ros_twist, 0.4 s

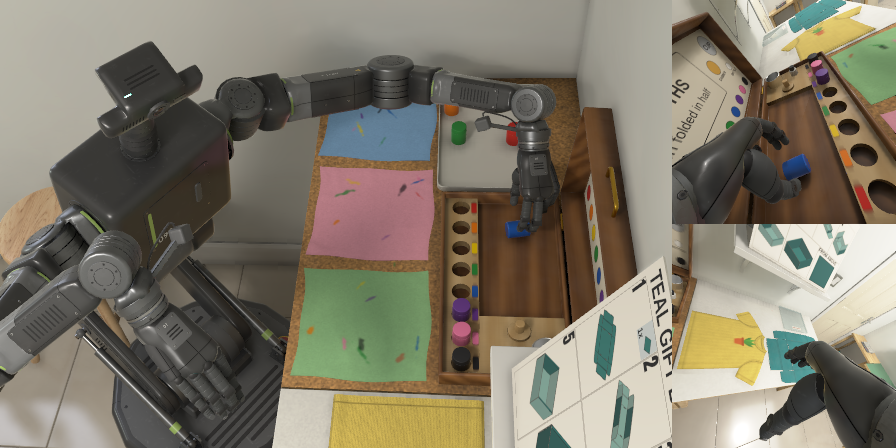R 477 -256 362, 0 0 -100, 100 0 0, 96, tips 15 -12 123, 21 106 124, 4 106 125, -13 107 122, -28 104 102. L 558 473 71, -10 -11 -99, -76 65 0, 54, tips 15 -13 124, 24 -81 125, 6 -82 125, -10 -40 66, -21 -39 60. Base. Camera 1087 -566 1433, -46 45 -77, 77 63 -8

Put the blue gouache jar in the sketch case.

right_twist: {linear: {x: 0.000, y: 0.000, z: 0.000}, angular: {x: 0.00, y: 0.00, z: 0.00}}
right_gripper: {position: 0.096}
right_thumb: {thumb_x: 0.000, thumb_y: 0.000, thumb_z: 0.000}
right_index: {index_x: 0.000, index_y: 0.000, index_z: 0.000}
right_middle: {middle_x: 0.000, middle_y: 0.000, middle_z: 0.000}
right_ring: {ring_x: 0.000, ring_y: 0.000, ring_z: 0.000}
right_little: {little_x: 0.000, little_y: 0.000, little_z: 0.000}
left_twist: {linear: {x: 0.005, y: 0.002, z: -0.020}, angular: {x: -0.05, y: 0.04, z: -0.17}}
left_gripper: {position: 0.054}
left_thumb: {thumb_x: 0.000, thumb_y: 0.000, thumb_z: 0.000}
left_index: {index_x: 0.000, index_y: 0.000, index_z: 0.000}
left_middle: {middle_x: 0.000, middle_y: 0.000, middle_z: 0.000}
left_ring: {ring_x: 0.000, ring_y: 0.000, ring_z: 0.000}
left_little: {little_x: 0.000, little_y: 0.000, little_z: 0.000}
cmd_vel: {linear: {x: 0.000, y: 0.000}, angular: {z: 0.000}}
